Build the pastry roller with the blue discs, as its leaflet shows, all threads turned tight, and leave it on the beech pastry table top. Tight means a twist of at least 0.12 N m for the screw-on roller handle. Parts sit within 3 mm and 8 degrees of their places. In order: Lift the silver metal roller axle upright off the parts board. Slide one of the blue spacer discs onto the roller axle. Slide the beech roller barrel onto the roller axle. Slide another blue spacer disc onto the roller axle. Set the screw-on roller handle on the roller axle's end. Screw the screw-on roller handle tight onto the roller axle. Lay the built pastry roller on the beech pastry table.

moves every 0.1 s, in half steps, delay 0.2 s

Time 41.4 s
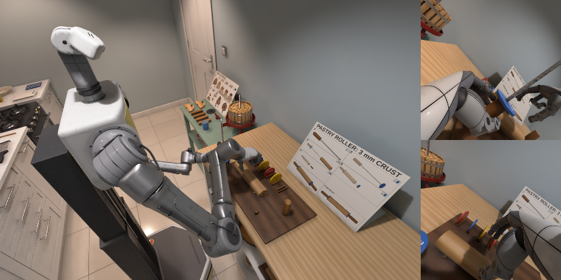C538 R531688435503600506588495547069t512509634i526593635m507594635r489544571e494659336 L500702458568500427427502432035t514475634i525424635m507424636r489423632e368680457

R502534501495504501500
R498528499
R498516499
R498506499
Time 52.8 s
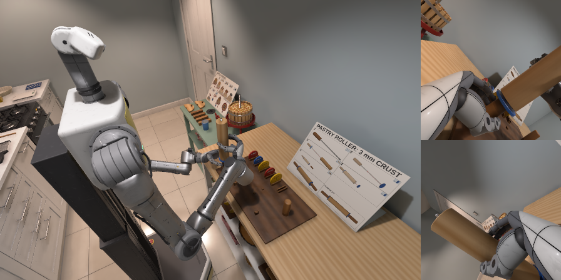C538 R502663456430501571571501570048t513517634i526581635m507581635r489546561e459677340 L500702458568500427427502432035t514475634i525424635m507424636r489423632e368680457

Rt502536491
Rt502536491
Rt502536491 Lt500499500i500501500m499502500r500502500
Rt502536491 Lt501496500i500504500m499506500r500506500
Rt502536491
R497498498t502536491 Lt501496500i500504500m500506499r500506500
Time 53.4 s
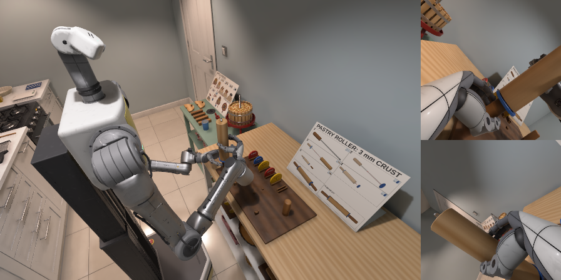C538 R502663456430501571571501570048t513517634i526581635m507581635r489546561e459677340 L500702458568500427427502432030t515473634i525426635m506428636r489427632e368680457

Rt502536491 Lt500502500i500504500m500501499r500506500
Rt502536491 Li500504500r500501500
Rt502536491 Li500505500
Rt502536491 Lt500499500i499500500r500502499
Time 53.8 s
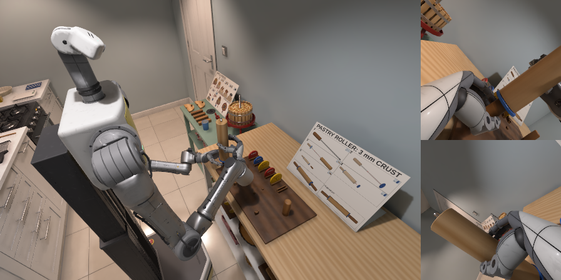C538 R502663456430501571571501570048t513517634i526581635m507581635r489546561e458677340 L500702458568500427427502432029t514475634i525430635m506430635r489431632e368680457

Rt502536491 Lt501486497i499506498m500503499
Rt502536491 Lt503473493i498513496m500506498r500504499
Rt502536491 Lt504465488i498518493m500509497r500505498
Rt502536491 L498502499t503467488r500506498
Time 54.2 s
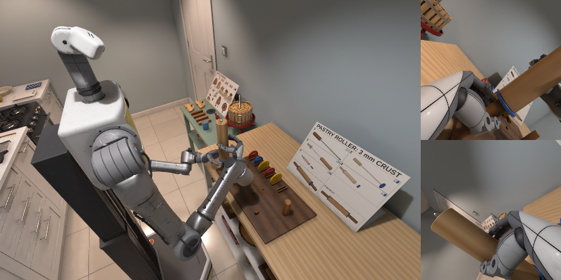C538 R502663456430501571571501570048t513517634i526581635m507581635r489546561e458677340 L500702458568500427427502432026t515473634i525431635m506430635r489431632e368680457

Rt502536491 L498504499t503467488i498519493m500510497
Rt502536491 L497504501t503467488
Rt502536491 L497504501500500500500t503468488
Rt502536491 Lt503467488
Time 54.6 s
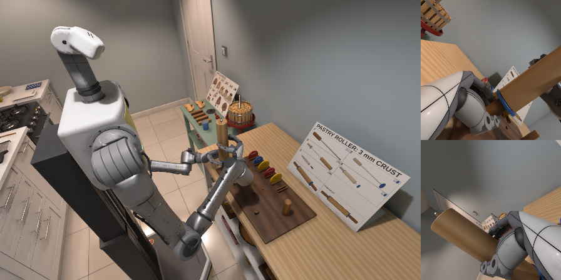C538 R502663456430501571571501570048t513517634i526581635m507581635r489546561e459677340 L500702458568500427427502432024t515472634i525432635m507431635r489431631e369680457

Rt502536491 Lt503467488
Rt502527494i498486497m499487496 Lt503467488
Rt500509499i499495499m500495499 Lt503467488
Rt500499500i500501500m500501500 Lt503467488
Lt503467488
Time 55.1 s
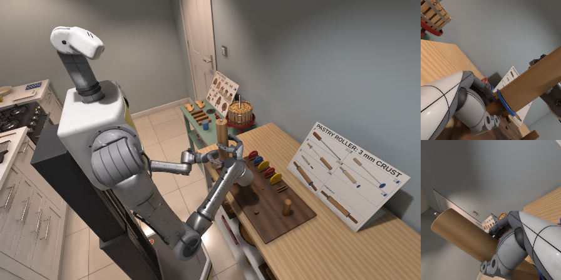C538 R502663456430501571571501570048t513517634i526581635m507581635r489546561e459677340 L500702458568499427427502432024t515472634i525432635m507431635r489431631e369680457

Ri501501500m500501500 Lt503467488
Rt500501500i500501500m500501500 Lt503467488m499510496
Rt500498500i500503500m500503500 Lt503467488
Rt499495500i500507500m500507500r500499503 Lt502467488
Rt499493500i500509500m500509500r500499506 Lt502467488
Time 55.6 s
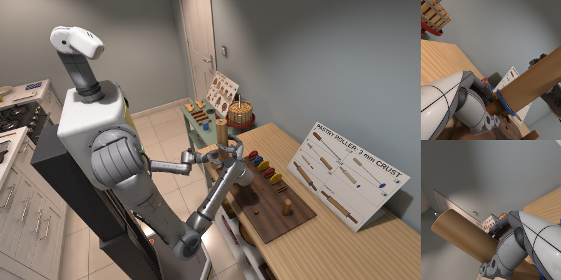C538 R502663456430501571571501570053t513514634i526583635m507583636r489546561e459677340 L500702458568499427427502432024t515472634i525431635m506431635r489431631e369680457

Rt499495500r500499506 Lt502467488
Rt500499500r500499506 Lt502467488
Rr500499505 Lt502467488
R501500498r500499504 Lt502467488
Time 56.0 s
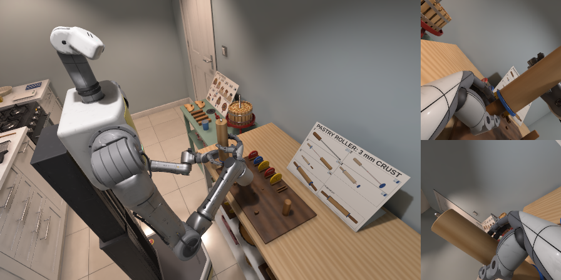C538 R502663456430501571571501570068t512508634i526592636m507592636r489545567e459677340 L500702458568499427427502432024t515472634i525432635m506431635r489431631e369680457

R507500492 Lt502467488
R517498482 Lt502468488
R530498469 Lt502468488
R539498458 Lt502468488
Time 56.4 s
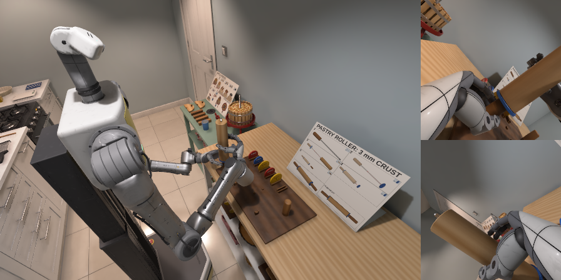C538 R503663455430501571571501570067t512509634i526592635m507592636r489544571e460677339 L500702458568499427427502432024t515472634i525432635m506431635r489431631e369680457

R544498454 Lt502468488
R542498455 Lt502468488
R534498466 Lt502468488
R523498476 Lt502468488
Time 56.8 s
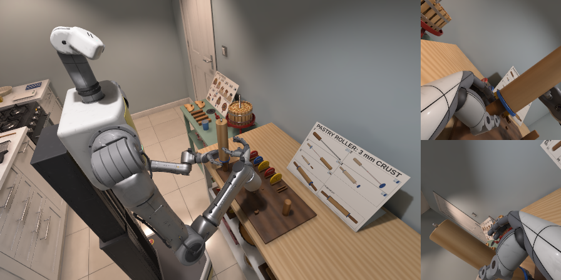C538 R511663446430501571571501570067t512509634i526592635m507592636r489544571e464675333 L500702458568499427427502432024t515472634i525432635m506431635r489431631e369680457

R512498488 Lt501468488
Lt501468488
Lt501468488
Lt501468488
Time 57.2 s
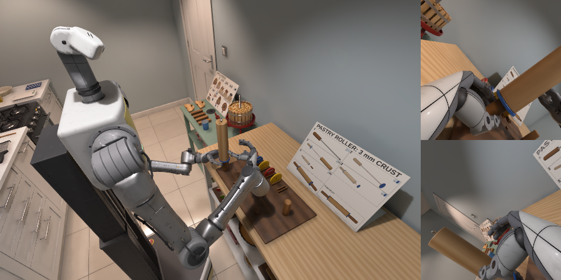C538 R516663442430501571571501570067t512509634i526592635m507592636r489544571e466674332 L500702458568499427427502432024t515472634i525432635m506431635r489431631e369680457

Lt501468488
Lt501468488
Lt501468488
R497500501 Lt501468488
Lt501468488
Lt501468488
Lt501468488
Lt501468488
R500498500499500497500t500503500i500497500m500496500 Lt501468488
R503498502498498492500t501506500i500493500m500493500 Lt501468488
R506498501497494485500t501509500i500490500m500490500 Lt500468488
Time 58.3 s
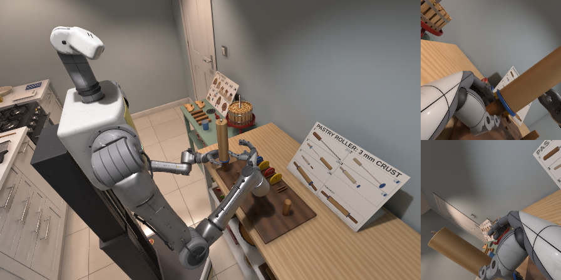C538 R516663442430501571571501570067t512509634i526592635m507592636r489544571e466674332 L500702458568499427427502432024t515472634i525432635m506431635r489431631e369680457

R511500502496490479500t502511500i500489500m500489500 Lt500468488
R512500503495490474500t502510500i500489500m500489500 Lt500468488
R514498504495488469500t502510500i500489500m500489500 Lt500468488
R514498504496488467500t502510500i500494500m500494500 Lt500468488
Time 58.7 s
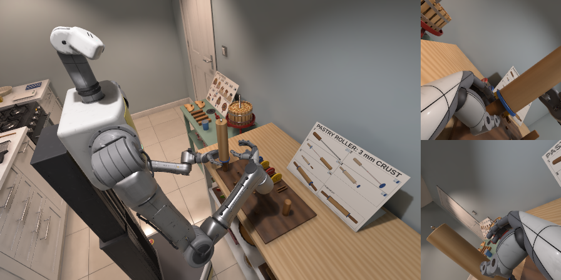C538 R518663442427514567566493574042t514521634i526579636m507579636r489544571e473671333 L500702458568499427427502432024t515472634i525432635m506431635r489431631e369680457

R514498504496488467500t501508500i500494500m500494500 Lt500468488
R514498504494488466500t500506498i499495499m500495498r500500499 Lt500468488
R514498504493486468500t500499500i500498500m500498500r500499500 Lt500468488
R513498505493488468500t500499500i500499500m500499500 Lt500468488
